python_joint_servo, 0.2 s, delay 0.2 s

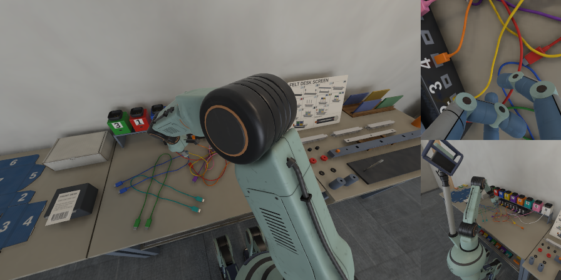R joints -31 27 94 -38 46 -72, 510 213 88, 31 -23 -92, -57 73 -37, 26, tips 0 28 102, 15 8 147, -15 9 147. Torso joints 146. Base. Camera 59 192 644, 64 -16 -75, -24 -97 0
arm.servo_j([-0.547, 0.474, 1.642, -0.671, 0.804, -1.265])
arm.gripper.move(0.026)
arm.move_thumb(0.000, 0.028, 0.102)
arm.move_index(0.015, 0.008, 0.147)
arm.move_middle(-0.015, 0.009, 0.147)
torso.move(0.146)
base.move(0.000, 0.000, 0.000)

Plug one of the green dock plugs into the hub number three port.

arm.servo_j([-0.651, 0.598, 1.432, -0.513, 1.189, -0.686])
arm.move_index(0.016, 0.009, 0.147)
arm.move_middle(-0.015, 0.010, 0.147)
